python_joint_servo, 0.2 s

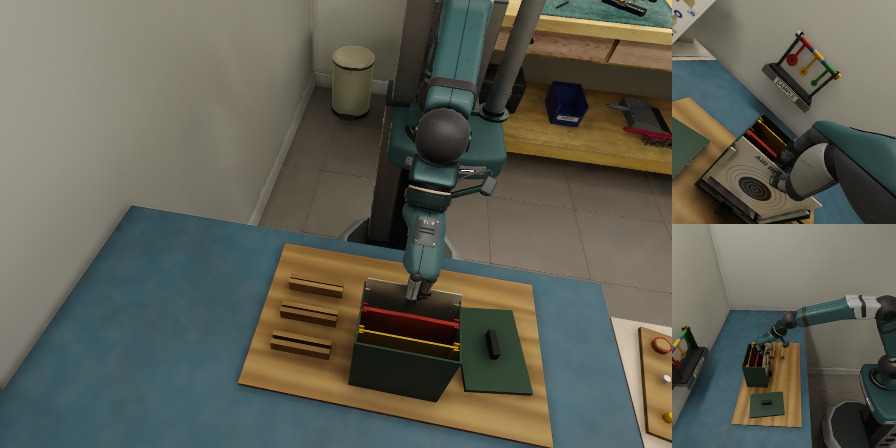R joints 5 17 91 32 -2, 666 -40 195, 4 -3 -100, 100 -6 4, 0, tips 16 39 123, 23 52 125, 6 53 124. Torso joints 528. Base. Camera 1033 -119 757, -64 -9 -76, -17 99 3
arm.servo_j([0.088, 0.301, 1.590, 0.560, -0.036])
arm.gripper.move(0.000)
arm.move_thumb(0.016, 0.039, 0.123)
arm.move_index(0.023, 0.052, 0.125)
arm.move_middle(0.006, 0.053, 0.124)
torso.move(0.528)
base.move(0.000, 0.000, 0.000)

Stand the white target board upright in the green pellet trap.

arm.servo_j([0.088, 0.315, 1.628, 0.508, -0.036])
arm.move_thumb(0.017, 0.045, 0.121)
arm.move_index(0.022, 0.046, 0.123)
arm.move_middle(0.006, 0.050, 0.123)
